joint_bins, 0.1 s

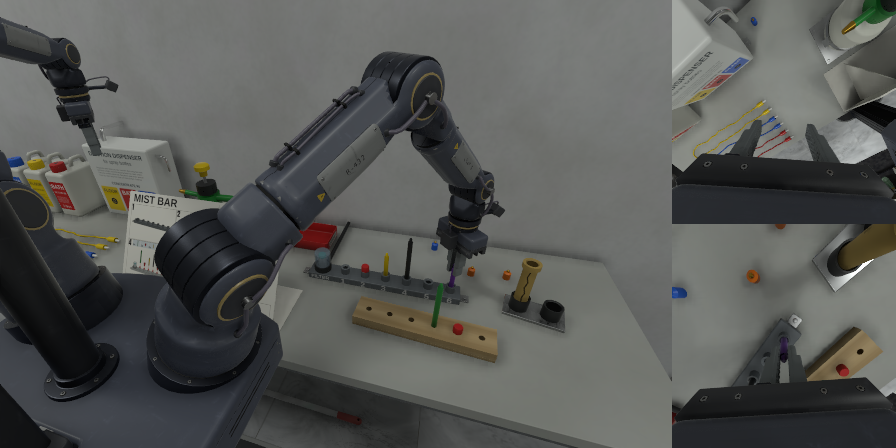R joints 26 50 -19 72 -3 47 14, 484 -514 92, 0 0 -100, -75 -66 0, 11. L joints 21 17 -2 82 -18 74 -59, 438 443 337, 0 -1 -100, -64 -77 1, 63. Torso joints 569. Base. Camera -203 -443 613, 81 27 -52, 30 -95 -3

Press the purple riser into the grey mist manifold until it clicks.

128 129 128 127 128 128 128 0 128 128 128 128 128 128 128 146 128 128 128 128
